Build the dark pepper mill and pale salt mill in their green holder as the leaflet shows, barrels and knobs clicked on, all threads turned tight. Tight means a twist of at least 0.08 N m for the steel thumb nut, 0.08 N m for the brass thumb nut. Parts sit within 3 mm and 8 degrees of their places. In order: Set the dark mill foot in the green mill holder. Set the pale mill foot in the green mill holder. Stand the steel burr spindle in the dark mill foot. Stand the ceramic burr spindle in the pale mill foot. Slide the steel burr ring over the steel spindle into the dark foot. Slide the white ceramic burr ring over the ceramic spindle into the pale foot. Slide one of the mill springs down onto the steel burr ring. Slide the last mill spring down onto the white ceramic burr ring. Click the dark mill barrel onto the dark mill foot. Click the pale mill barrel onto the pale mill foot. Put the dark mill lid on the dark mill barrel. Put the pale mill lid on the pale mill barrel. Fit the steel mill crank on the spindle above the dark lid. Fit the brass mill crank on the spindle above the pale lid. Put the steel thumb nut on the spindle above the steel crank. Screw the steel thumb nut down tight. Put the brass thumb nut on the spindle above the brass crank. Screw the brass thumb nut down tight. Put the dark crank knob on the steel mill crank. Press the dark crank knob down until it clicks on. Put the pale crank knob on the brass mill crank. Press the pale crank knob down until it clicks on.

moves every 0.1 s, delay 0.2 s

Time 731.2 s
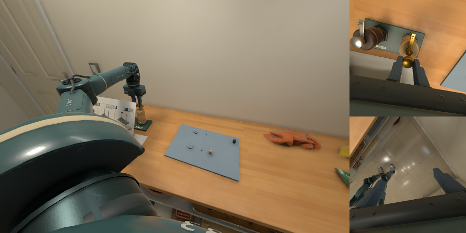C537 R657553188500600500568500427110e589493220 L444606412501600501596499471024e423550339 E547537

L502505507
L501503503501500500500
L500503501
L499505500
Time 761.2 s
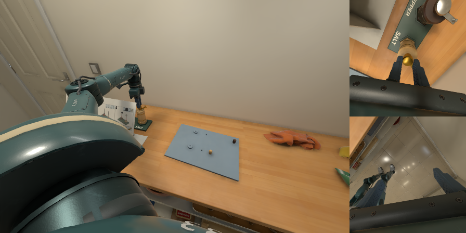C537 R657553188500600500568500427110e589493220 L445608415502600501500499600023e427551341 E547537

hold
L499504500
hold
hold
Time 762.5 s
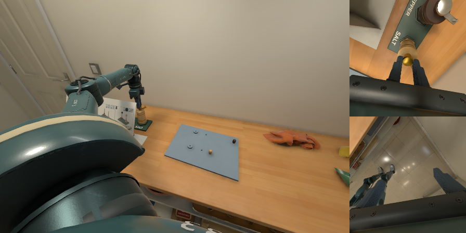C537 R657554188500600500568500427110e588493220 L445608415502600502500498600023e426552342 E547537

L499523502499522501500
L499523502499541502500
L499523502499551502500
L499523502499553502500e501502500
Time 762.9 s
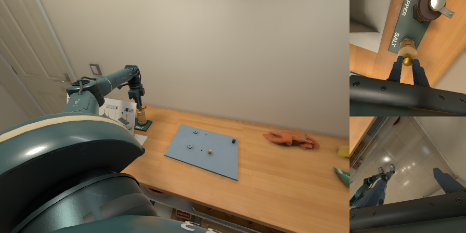C537 R656554189500600501568500427110e588493221 L445609416502600502520497598023e427552343 E547537

L499523502499554502500e502502501
L499523503499554502500e502502500
L499523503499554502500
L499523502499554501500
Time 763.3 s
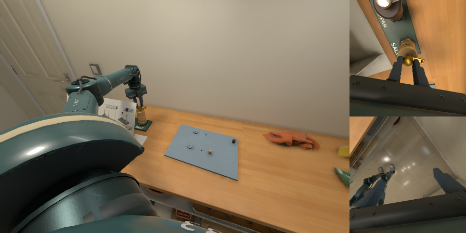C537 R656554189500600501568500427110e588493221 L445609416502600502582497557023e427552343 E547537

L499523502499554501500
L499523501499554502500
L499523501499554502500
L498523501498554502500
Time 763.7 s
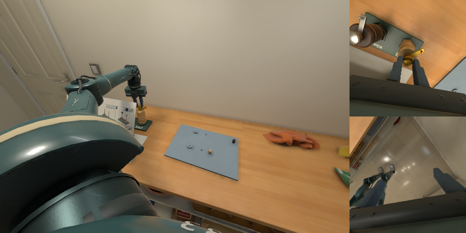C537 R656554189500600500568500427110e588493221 L445609416503600503599497484023e426551343 E547537

L498523501498554503500
L498523502499554503500
L498523502500554503500
L498523502500554503500
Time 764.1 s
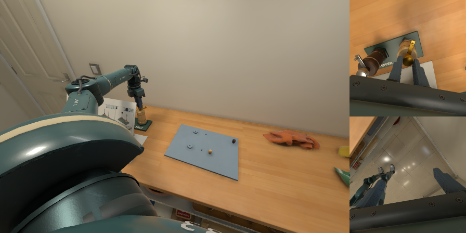C537 R656554189500600500568500427110e588493221 L445609416504600502560499420023e427551343 E547537

L497523503500554503500
L498523503500554502500
L499523503500554502500
L499523503500551502500
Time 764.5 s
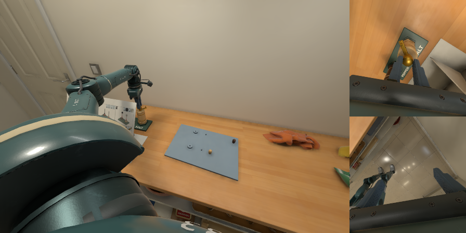C537 R656554189500600501568500427110e588493221 L445609416503600502488502401023e427551343 E547537

L499523503499534502500
hold
hold
hold
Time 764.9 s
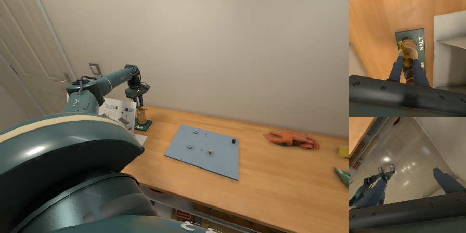C537 R656554189500600500568500427110e588493221 L445609416503600502437503423023e427552343 E547537

hold
hold
hold
hold
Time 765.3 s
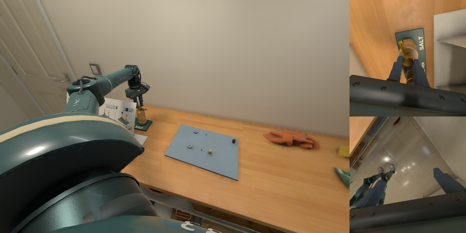C537 R656554189500600500568500427110e588493221 L445609416503600502436503423023e427552343 E547537

hold
L499517501499501501506
L499511501
L499508500
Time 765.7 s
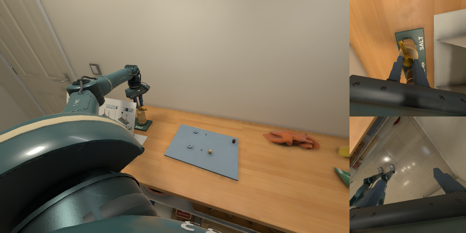C537 R656554189500600500568500427110e588493221 L445609416503600502436503423023e427552343 E547537

L499505500498497500500
L499504500499480500500
L500504500499461500500
L500505500499452500500
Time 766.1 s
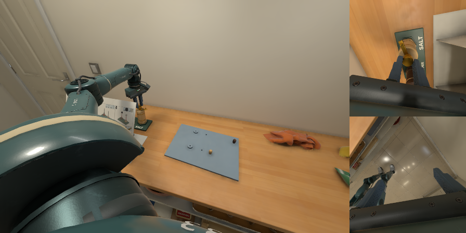C537 R657553188500600500568500427110e588493220 L445608415503600501439502421023e426551341 E547537

L500505500499450500500
L499505500500449500500
L499505500500449500500
L499505500499449499500
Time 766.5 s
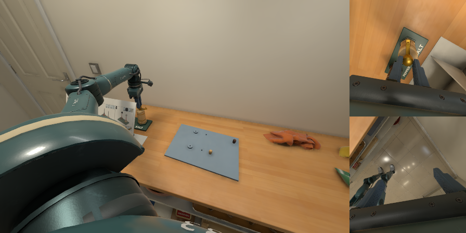C537 R657553188500600500568500427110e588493220 L445608415502600501503501400023e427551341 E547537

L500505501499449499500
L500505501499449500500
L500505500500456500500
L499505500500488500500
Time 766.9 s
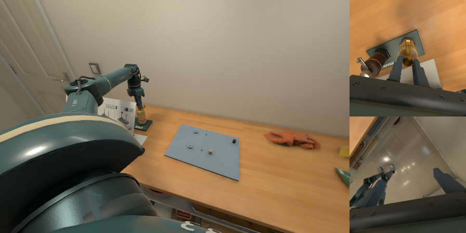C537 R657553188500600500568500427110e588493220 L445608415503600501569499428023e426551341 E547537

L499505500500519500500e499497500
L500505500499522501500
hold
hold
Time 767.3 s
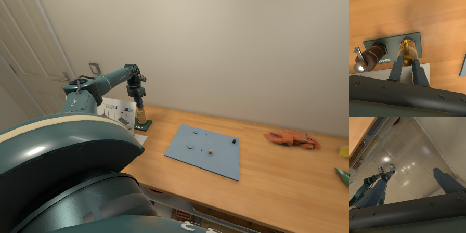C537 R657553188500600500568500427110e589493220 L445608415502600502573499432023e426551341 E547537

L499505500500501500510
L499503500
L499500501500500500496
L500496500
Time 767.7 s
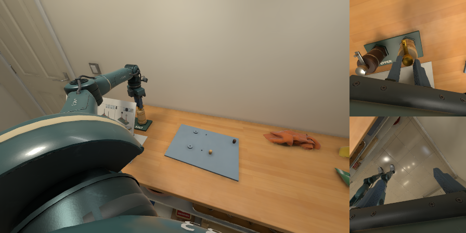C537 R657553188500600500568500427110e589493220 L445609415502600501572499430030e426551341 E547537

hold
hold
hold
hold
